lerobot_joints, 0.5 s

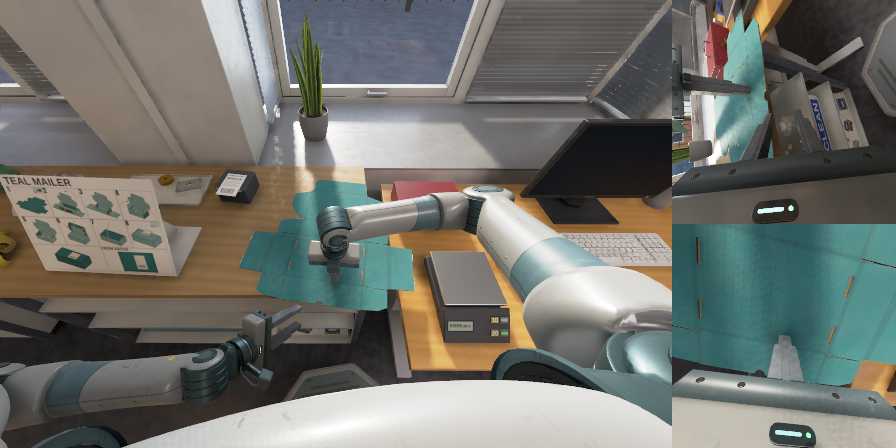R joints 61 25 -90 119 61 -91 106, 435 -54 15, 0 0 -100, -23 -97 0, 0. L joints 30 51 -97 140 -17 -55 -8, 340 69 4, 50 -57 -64, -68 19 -70, 40. Torso joints 762. Base. Head -9 52. Camera 129 -10 680, 61 -9 -79, -15 -99 0
{"right_j1.pos": 61.1, "right_j2.pos": 25.2, "right_j3.pos": -90.4, "right_j4.pos": 118.6, "right_j5.pos": 60.6, "right_j6.pos": -91.4, "right_j7.pos": 106.4, "right_grip.pos": 0, "left_j1.pos": 29.8, "left_j2.pos": 50.9, "left_j3.pos": -97.0, "left_j4.pos": 139.7, "left_j5.pos": -17.0, "left_j6.pos": -54.9, "left_j7.pos": -7.9, "left_grip.pos": 31, "t1.pos": 762.1, "forward.pos": 0.0, "left.pos": 0.0, "turn_left.pos": 0.0, "pan.pos": -8.6, "tilt.pos": 52.0}

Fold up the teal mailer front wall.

{"right_j1.pos": 59.5, "right_j2.pos": 24.5, "right_j3.pos": -91.4, "right_j4.pos": 122.3, "right_j5.pos": 59.0, "right_j6.pos": -93.1, "right_j7.pos": 110.5, "right_grip.pos": 0, "left_j1.pos": 31.1, "left_j2.pos": 51.3, "left_j3.pos": -96.9, "left_j4.pos": 139.2, "left_j5.pos": -15.5, "left_j6.pos": -53.4, "left_j7.pos": -8.3, "left_grip.pos": 31, "t1.pos": 761.8, "forward.pos": 0.1, "left.pos": 0.0, "turn_left.pos": 0.0, "pan.pos": -8.6, "tilt.pos": 51.9}
